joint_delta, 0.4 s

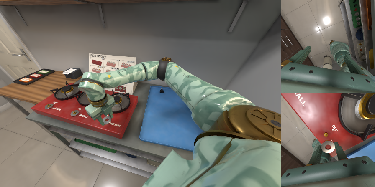R joints 95 31 -91 106 -126 107 29, 451 -106 122, 0 0 -100, 21 -98 0, 42. L joints 158 73 -130 122 155 -121 86, 357 354 283, 0 0 -100, 0 -100 0, 110. Torso joints 333. Base. Head -41 40. Camera 133 -55 519, 58 -50 -64, -65 -76 0

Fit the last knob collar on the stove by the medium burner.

R501485498465504496482490 L499500500499499500499500 B500500500
